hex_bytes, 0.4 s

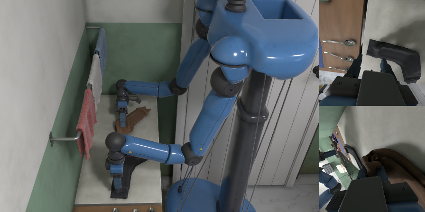R -171 1196 1356, 5 60 -80, -3 80 60, 28. L -151 1129 934, 0 100 0, -3 0 100, 55. Base. Camera 2014, 1 62 79, 100 -2 0

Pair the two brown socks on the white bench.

7F783E70B6D982C818ABD8008008008008008006A0800800800
